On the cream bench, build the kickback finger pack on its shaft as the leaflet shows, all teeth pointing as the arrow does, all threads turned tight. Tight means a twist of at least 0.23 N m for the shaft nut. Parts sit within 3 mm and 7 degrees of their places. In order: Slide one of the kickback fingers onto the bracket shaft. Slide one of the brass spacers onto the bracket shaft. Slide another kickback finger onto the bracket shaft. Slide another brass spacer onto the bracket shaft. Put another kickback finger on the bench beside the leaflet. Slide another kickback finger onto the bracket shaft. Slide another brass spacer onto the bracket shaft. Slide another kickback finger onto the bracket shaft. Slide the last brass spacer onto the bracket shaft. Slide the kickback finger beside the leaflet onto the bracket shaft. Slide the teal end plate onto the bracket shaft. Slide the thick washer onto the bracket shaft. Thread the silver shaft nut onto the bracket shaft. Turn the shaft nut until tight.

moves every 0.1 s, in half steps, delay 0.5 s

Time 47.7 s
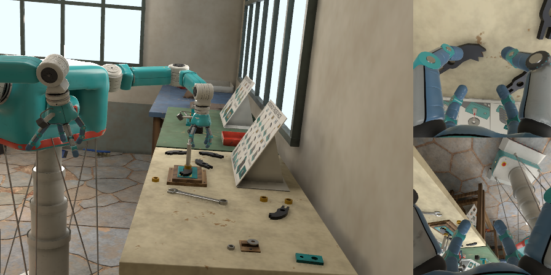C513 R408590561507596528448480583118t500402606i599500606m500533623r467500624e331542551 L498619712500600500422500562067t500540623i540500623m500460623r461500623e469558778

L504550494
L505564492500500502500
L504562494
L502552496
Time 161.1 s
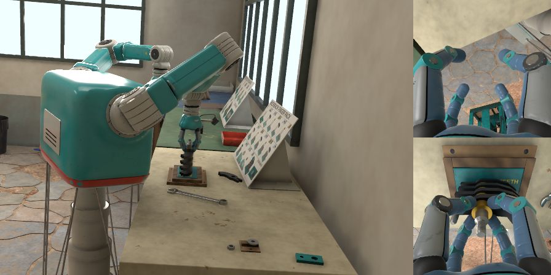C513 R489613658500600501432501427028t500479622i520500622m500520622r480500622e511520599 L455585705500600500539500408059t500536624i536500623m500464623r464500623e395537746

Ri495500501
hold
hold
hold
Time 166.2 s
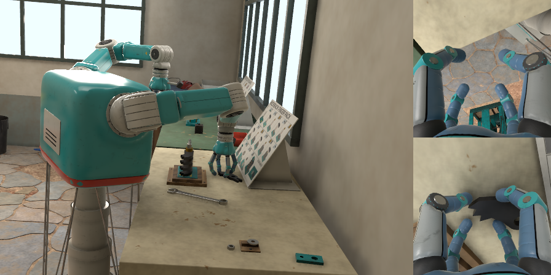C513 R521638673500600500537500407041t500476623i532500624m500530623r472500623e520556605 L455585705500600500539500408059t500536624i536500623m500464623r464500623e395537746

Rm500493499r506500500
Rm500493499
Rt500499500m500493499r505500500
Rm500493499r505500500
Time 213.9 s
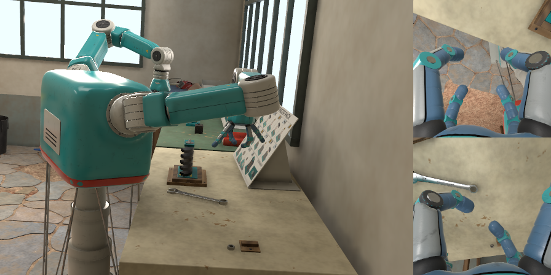C513 R532596604499600500553500415031t500478611i596500609m500522611r405500610e531542528 L456587706499600499592501462064t500539623i538500623m500461623r461500623e392518738

R497532398500516500500
R493534397500518500500
R487536399498518500500
R481538400498516500500
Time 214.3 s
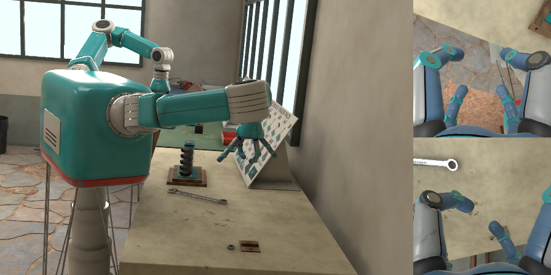C513 R536602582500600500541500409031t500478611i596500609m500522611r405500610e519542508 L456587706499600499592501462064t500539623i538500623m500461623r461500623e392518738

R476540402500516500500
R472540404500518500500e420484465
R468540408500516500500e427484475
R465538418500514500500e435482484
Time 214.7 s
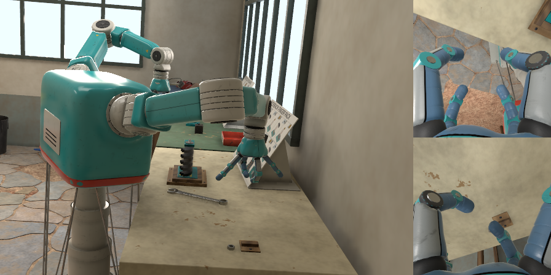C513 R535610560500600500529500404031t500478611i596500609m500522611r405500610e503539494 L456587706499600500592501462064t500539623i538500623m500461623r461500623e392518738

R467532428498510500500
R472526444500506498500
R480518463500504500500
R491506483
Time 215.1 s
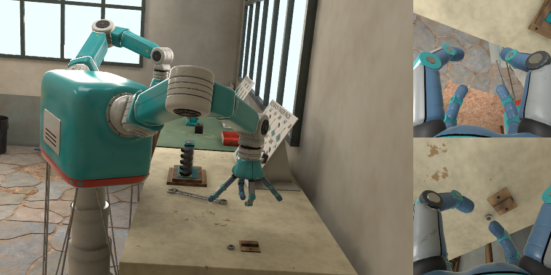C513 R530619539500600500517500401031t500478611i596500609m500522611r405500610e486535487 L456587706499600500592501462064t500539623i538500623m500461623r461500623e392518738

hold
R500498500
hold
R500510498
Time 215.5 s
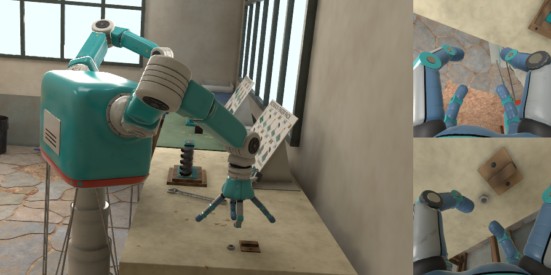C513 R524626525500600500510500401031t500478611i596500609m500522611r405500610e477532485 L456587706499600500592501462064t500539623i538500623m500461623r461500623e392518738

R500530500
R502546500500502498500
R502550498
R500546498
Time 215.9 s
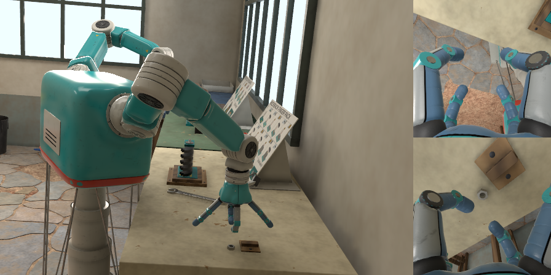C513 R523626524500600500510500400031t500478611i596500609m500522611r405500610e477531485 L456587706499600500592501462064t500539623i538500623m500461623r461500623e392518738

R500534500502500500500
R500520500
R500508500
hold
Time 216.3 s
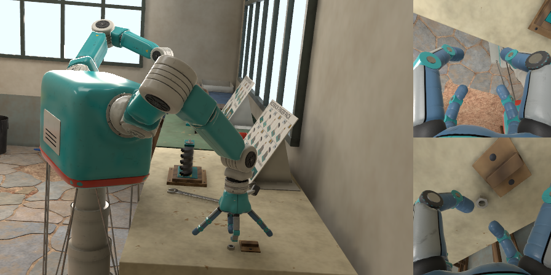C513 R524635523500600500509500400031t500478611i596500609m500522611r405500610e483533486 L456587706499600500592501462064t500539623i538500623m500461623r461500623e392518738

hold
hold
hold
hold
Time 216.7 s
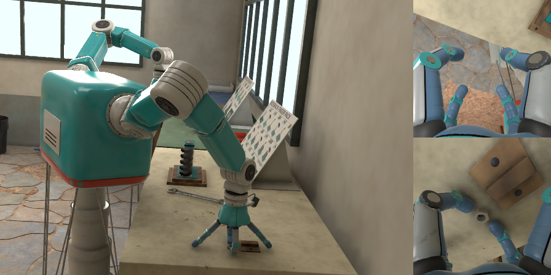C513 R524641523500600500509500400031t500478611i596500609m500522611r405500610e487535487 L456587706499600500592501462064t500539623i538500623m500461623r461500623e392518738

hold
R500498500
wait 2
Rt500505500m500495500
hold
Rt500505500
Rt500504500m500495500r499500499
Rt500504500m500495500
Rt500504500m500495500
Rt500504500m500495500r498500498
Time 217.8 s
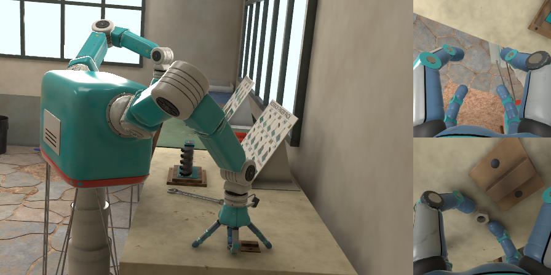C513 R524641524500600500509500400024t500481611i596500609m500519611r405500610e487535487 L456587706499600500592501462064t500539623i538500623m500461623r461500623e392518738

Rt500500499m500498499
Rt500502497i497500503m500495496r500500499
Ri495500504r503500502
Rt500504498i495500504m500494497r504500504
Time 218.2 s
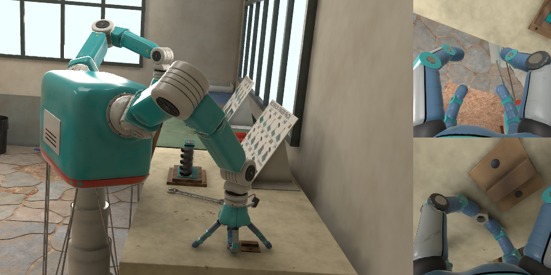C513 R524641524500600500509500400015t500486612i596500609m500514611r406500610e487535487 L456587706499600500592501462064t500539623i538500623m500461623r461500623e392518738

Ri495500504m500495498r505500504
Ri495500504
Ri495500504m500495497
Ri494500504r505500504
R500490498
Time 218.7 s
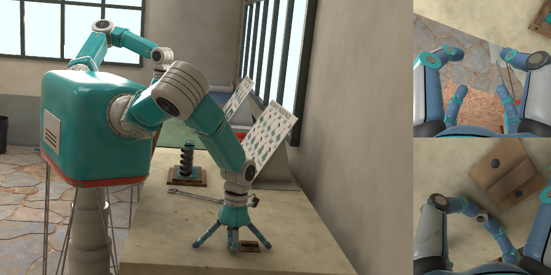C513 R524641524500600500509500400013t500486610i593500611m500513610r408500612e487535487 L456587706499600500592501462064t500539623i538500623m500461623r461500623e392518738

R500474498
R503456508500494500500i496500503
R512442527500486500500i496500502
R523436550500472500500
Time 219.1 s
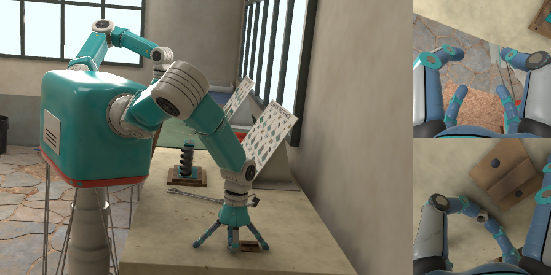C513 R524641524500600500509500400013t500486611i589500614m500513611r408500613e487535487 L456587706499600500592501462064t500539623i538500623m500461623r461500623e392518738

R531440570500456500500i499500500
R534446584498446500500i498500501
R532448588498444500500
R528452592500442500500
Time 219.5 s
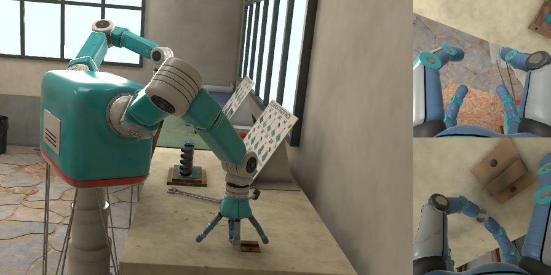C513 R525633526500600500514500401013t500486611i584500618m500513611r413500616e483533487 L456587706499600500592501462064t500539623i538500623m500461623r461500623e392518738

R524456594500442500500
R520458596500442500500
R516458597500442500500
R509460601500442500500e576510563
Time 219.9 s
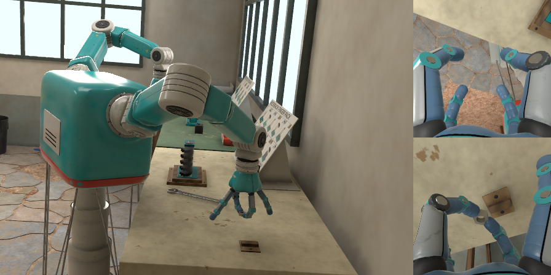C513 R532621543500600500548500413013t500486611i581500619m500513611r413500616e493537489 L456587706499600500592501462064t500539623i538500623m500461623r461500623e392518738

R503464600500442500500
R499466600500442500500
R493468602500442500500
R487470603500442500500
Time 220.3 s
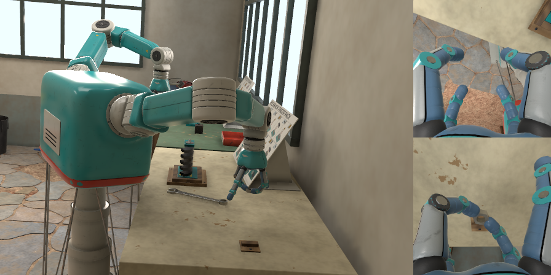C513 R537612564500600500581500441013t500486611i580500620m500513611r413500616e509542498 L456587706499600500592501462064t500539623i538500623m500461623r461500623e392518738

R481472601500442500500
R475476601500442500500
R469478600502442500500e534498596
R463480598502442500500e526496598
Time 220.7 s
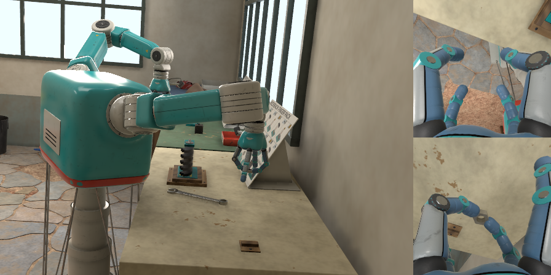C513 R537605586500600500598500482013t500486611i580500620m500513611r413500616e524543514 L456587706499600500592501462064t500539623i538500623m500461623r461500623e392518738

R460482596500444498500e519498600
R454486595500444498500e513502601
R448490593500442500500e505502603
R440492588500442500500
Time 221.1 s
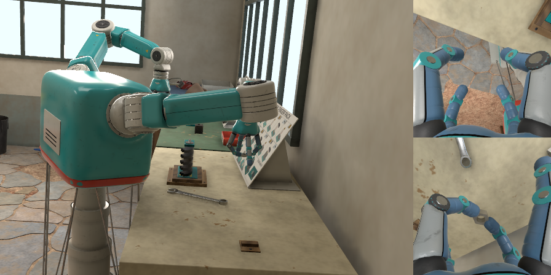C513 R532600608500600500597500525013t500486611i580500620m500513611r413500616e533544535 L456587706499600500592501462064t500539623i538500623m500461623r461500623e392518738

R436494586500442500500
R432496584502442500500
R429500579502442500500
R425502573500446500500
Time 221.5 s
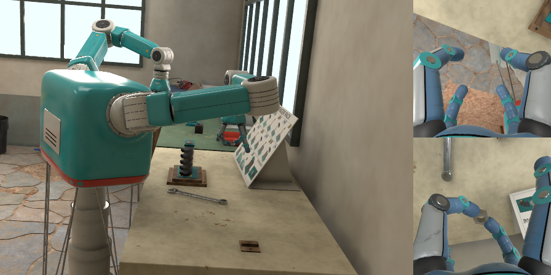C513 R522597629500600500577500564013t500486611i580500620m500513611r413500616e536544557 L456587706499600500592501462064t500539623i538500623m500461623r461500623e392518738

R426504565500452500500
R432506554502462500500
R443506540502474500500
R460504525500484500500
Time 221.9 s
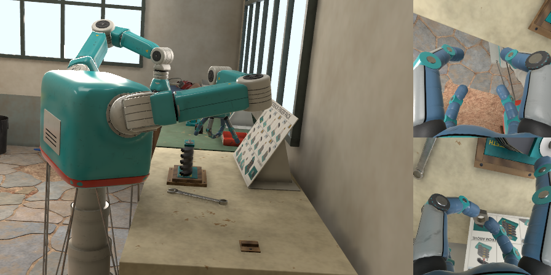C513 R507597647500600500543500590013t500486611i580500620m500513611r413500616e533545578 L456587706499600500592501462064t500539623i538500623m500461623r461500623e392518738

R481500511
hold
hold
R490504495
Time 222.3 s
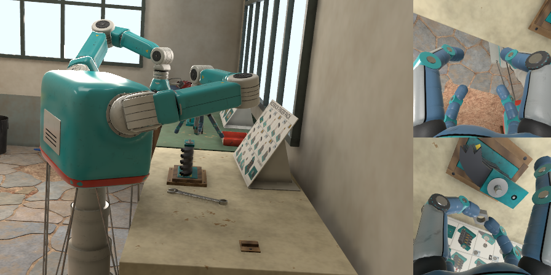C513 R493599659500600500515500599013t500486611i580500620m500513611r413500616e527546594 L456587706499600500592501462064t500539623i538500623m500461623r461500623e392518738

R483512491500502500500
R487516491e500504502
R494512496500502500500e500500500
R498508498
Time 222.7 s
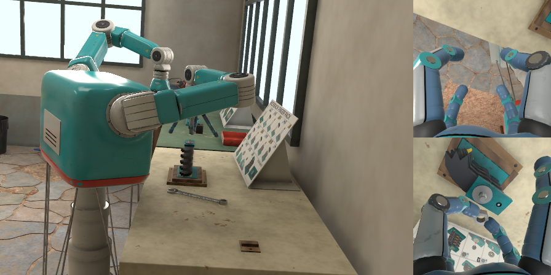C513 R491599660500600500512500599013t500486611i580500620m500513611r413500616e525547596 L456587706499600500592501462064t500539623i538500623m500461623r461500623e392518738

R498504500
R498502500
hold
R500500498
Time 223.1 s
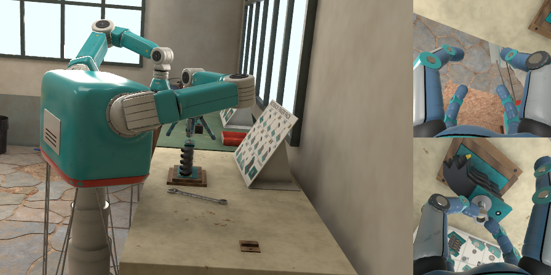C513 R488603659500600500513500599013t500486611i580500620m500513611r413500616e525547596 L456587706499600500592501462064t500539623i538500623m500461623r461500623e392518738

hold
R498500498
R498500500
R498502500
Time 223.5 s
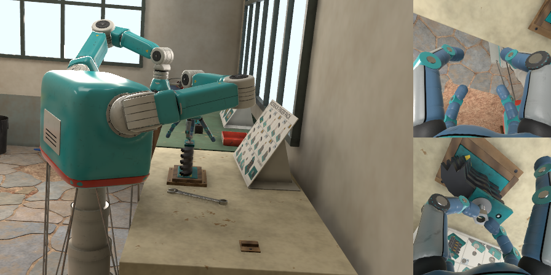C513 R488604659500600500513500599013t500486611i580500620m500513611r413500616e526548596 L456587706499600500592501462064t500539623i538500623m500461623r461500623e392518738

hold
R498502498
R498502498
hold
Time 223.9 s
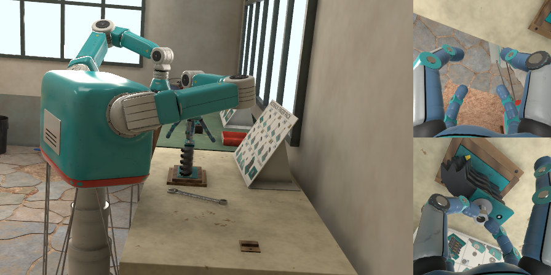C513 R488604659500600500513500599013t500486611i580500620m500513611r413500616e526548596 L456587706499600500592501462064t500539623i538500623m500461623r461500623e392518738

hold
hold
R498498500
R500500500
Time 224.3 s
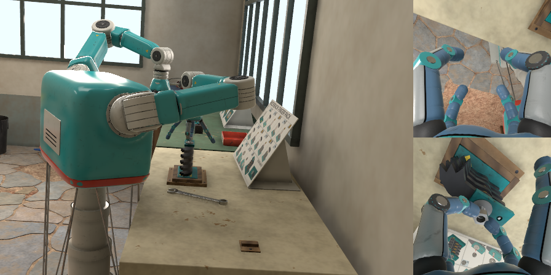C513 R488605659500600500513500599013t500486611i580500620m500513611r413500616e526549596 L456587706499600500592501462064t500539623i538500623m500461623r461500623e392518738

R500502500
R498502498
R498500498
hold
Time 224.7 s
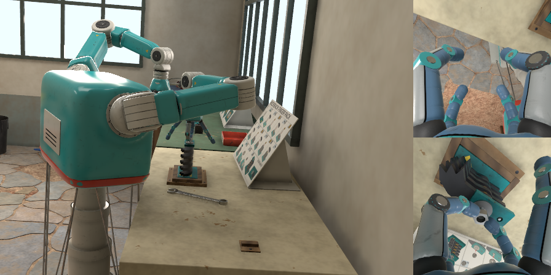C513 R488605659500600500513500599013t500486611i580500620m500513611r413500616e526549596 L456587706499600500592501462064t500539623i538500623m500461623r461500623e392518738

R500498500
hold
hold
R500498500500548500500t500504498i499500500m500493496
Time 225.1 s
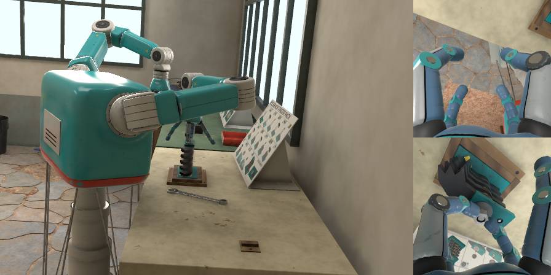C513 R488606659500600500513500599013t500487611i580500620m500513611r413500616e526549596 L456587706499600500592501462064t500539623i538500623m500461623r461500623e392518738

R500498500500596502500t500506497i498500501m500490494r501500500
R500498500502614502500t500506496i497500501r501500501
R500498498502614500500r501500501
R500498498500614500500i498500501r504500502
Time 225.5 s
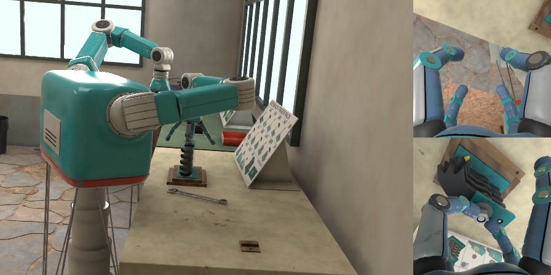C513 R488606659500600500513500599013t500487611i580500620m500513611r413500616e526549596 L456587706499600500592501462064t500539623i538500623m500461623r461500623e392518738

R500498498500616502500i499500501r502500501
R498498498502616502500
R498498498502616500500e496478498
R498498498500616500500
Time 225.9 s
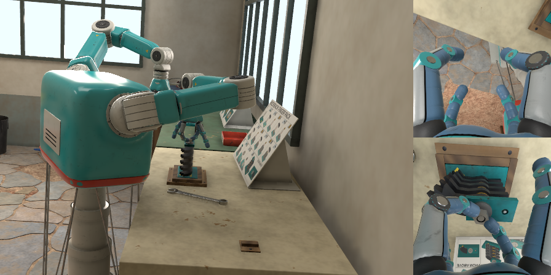C513 R489606659499600501579500562013t500487611i577500621m500513611r414500617e526548596 L456587706499600500592501462064t500539623i538500623m500461623r461500623e392518738

R498496498502614502500
R498498498502616502500
R498498498502616502500
R496498498500616500500
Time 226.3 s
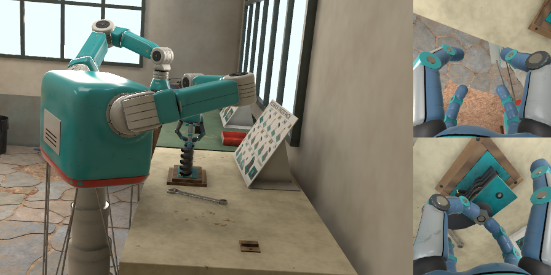C513 R489606659500600501598501481013t500487611i576500622m500513611r420500620e525544595 L456587706499600500592501462064t500539623i538500623m500461623r461500623e392518738

R496498498500616500500
R496498498502614502500
R496496498502614502500e492476499
R496496500500616500500
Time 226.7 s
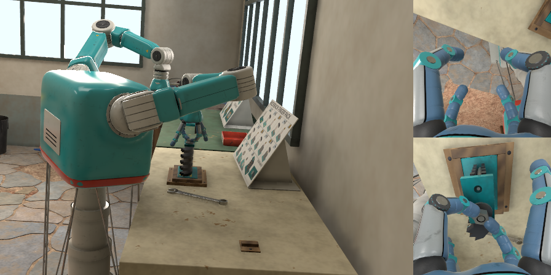C513 R489606659500600502550501413013t500487611i576500622m500513611r420500621e524541595 L456587706499600500592501462064t500539623i538500623m500461623r461500623e392518738

R496496500500616500500
R496496500502616500500
R496498500502616502500
R496496500502614502500
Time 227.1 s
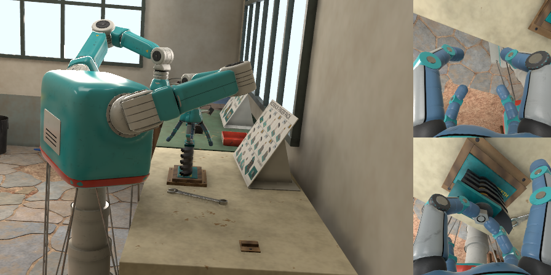C513 R489607658501600501467501405012t500487611i576500622m500512611r420500621e523537595 L456587706499600500592501462064t500539623i538500623m500461623r461500623e392518738

R496496502500614502500
R496496502500616500500
R496498502500608500500
R496496500500568500500
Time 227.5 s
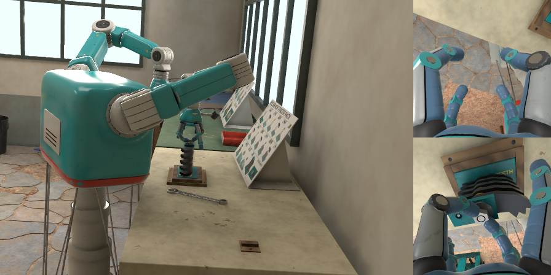C513 R489607658501600500407501463012t500487611i576500622m500512611r420500621e521532596 L456587706499600500592501462064t500539623i538500623m500461623r461500623e392518738

R496496500500526500500
hold
hold
Rt500505497m500493496r496500498
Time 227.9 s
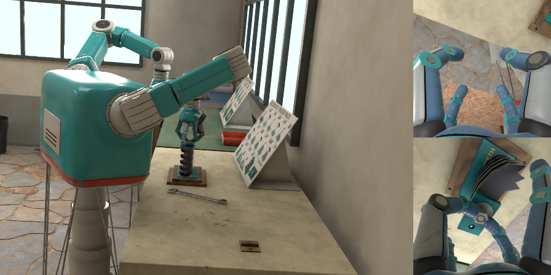C513 R489607658501600499410501544012t500486611i576500622m500512611r420500621e518527597 L456587706499600500592501462064t500539623i538500623m500461623r461500623e392518738

Rt500502499m500498499r499500499
Rt500499500m500501500r501500500
Rt500498500m500502500r501500501
R498498500t500497500m500504500
Rt500496500m500505500r499500500
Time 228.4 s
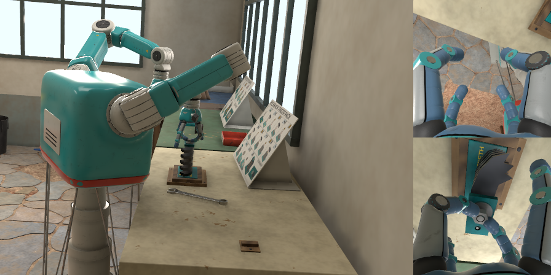C513 R489607658501600499416501554012t500486611i576500622m500512611r420500621e517527597 L456587706499600500592501462064t500539623i538500623m500461623r461500623e392518738

Rt500496499i510500495m500505500r493500495
Rt500498499i514500492r489500493
Ri514500491r492500494
Rt500501500r489500491
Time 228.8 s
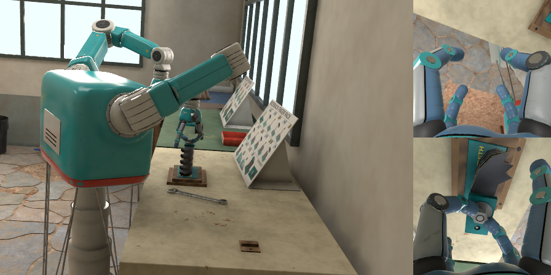C513 R488606658501600499416501554016t500484612i576500622m500513611r419500620e517527597 L456587706499600500592501462064t500539623i538500623m500461623r461500623e392518738

R500498498500492500500m500501500
R500498498500452500500i503500497
R500496500500408500500i503500497
R498496500500386500500i503500497e512520497
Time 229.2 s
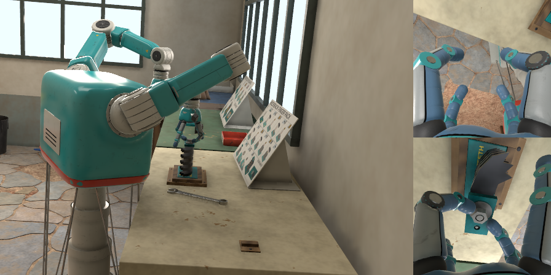C513 R488607659501600499416501554025t500480611i586500617m500518611r414500617e517527597 L456587706499600500592501462064t500539623i538500623m500461623r461500623e392518738

R500496500500382498500r495500496
R498498498500382498500
R498498498500382498500
R500498498500382498500
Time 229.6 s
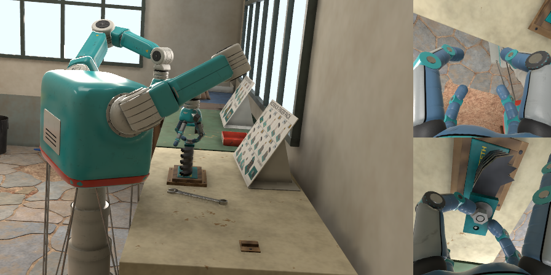C513 R488607658501600499405501532025t500481611i591500613m500519611r409500613e519529597 L456587706499600500592501462064t500539623i538500623m500461623r461500623e392518738

R500496500500382498500
R498496500498382500500r499500499
R498498498498384500500
R500498498500384498500e506514498
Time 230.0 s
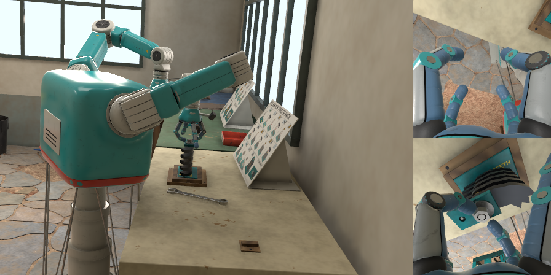C513 R488607659501600500415501448025t500481611i590500614m500519611r406500610e521534596 L456587706499600500592501462064t500539623i538500623m500461623r461500623e392518738

R500498500500382498500
R500496500498382498500
R498498498498382498500
R498498498500382500500
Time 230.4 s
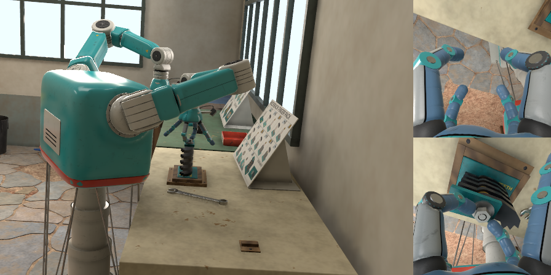C513 R488606659501600501485501401025t500481611i590500614m500519611r404500609e524539596 L456587706499600500592501462064t500539623i538500623m500461623r461500623e392518738

R498496500500382500500
R500496500498382498500
R498498500498382498500
R498498500500382498500
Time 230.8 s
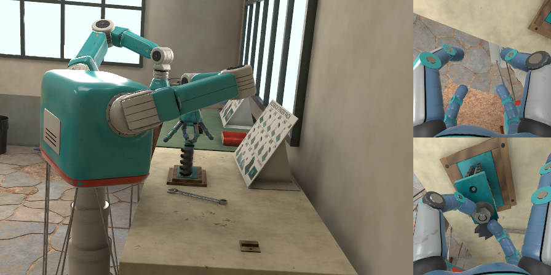C513 R489606659500600501566500425025t500481611i590500614m500519611r405500610e525542595 L456587706499600500592501462064t500539623i538500623m500461623r461500623e392518738

R500498498500382498500
R498496498498382498500e502506498
R498498500498382498500
R498496500498382498500
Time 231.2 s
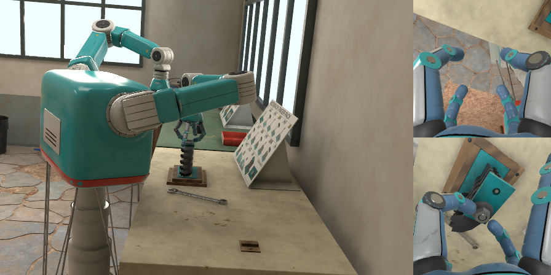C513 R489606659500600500600500503025t500481611i590500614m500519611r405500610e525546596 L456587706499600500592501462064t500539623i538500623m500461623r461500623e392518738

R500496498500390500500
R500496500500432500500
R500498500500476498500
hold
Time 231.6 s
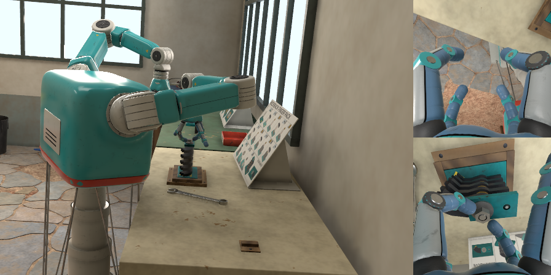C513 R489606659500600500561499579025t500481611i590500614m500519611r405500610e526548596 L456587706499600500592501462064t500539623i538500623m500461623r461500623e392518738

R498498498500500500500
hold
Rt500504500i506500495m500496500
Rt500505500m500495500
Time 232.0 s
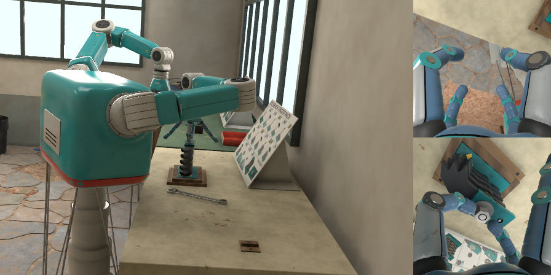C513 R489606659500600501503499600025t500481611i590500614m500519611r405500610e526550596 L456587706499600500592501462064t500539623i538500623m500461623r461500623e392518738

Rt500505500m500495500
Rt500504500m500495500
Rt500504500i502500498m500495500
Rt500500499m500498499
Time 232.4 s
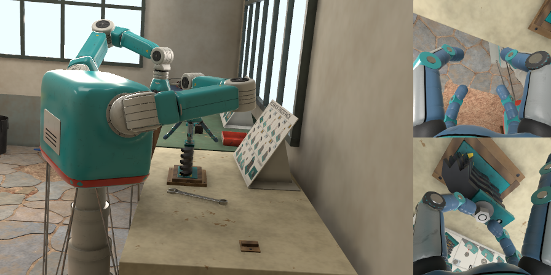C513 R489606659500600501503499600024t500482611i591500613m500519611r405500610e526550596 L456587706499600500592501462064t500539623i538500623m500461623r461500623e392518738

Rt500502497i499500500m500495496r501500500
Rt500505495i497500503m500491493r503500503
R498498498500508500500i495500504r506500505
R498498498500548500500t500506497i495500504m500491494r506500504
R498496498500592500500i495500504r506500504
